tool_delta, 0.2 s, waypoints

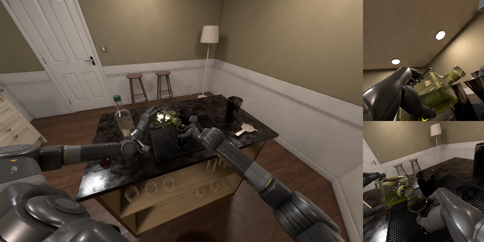R 2 442 472, -72 64 25, 33 0 94, 6, tips 16 31 124, 16 59 125, 6 45 63, -10 43 56, -22 42 51. L -110 383 533, 60 31 74, -3 93 -36, 83, tips 15 2 124, 20 -97 126, 4 -93 126, -13 -94 122, -28 -95 107. Camera 538, 0 60 80, 100 0 0

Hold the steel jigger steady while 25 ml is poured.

R500500500500500500494t501513496i502487496m500500500r500499500l500500501 L501498499501500501485t499453494i501512502m500509499r500505500l500501501
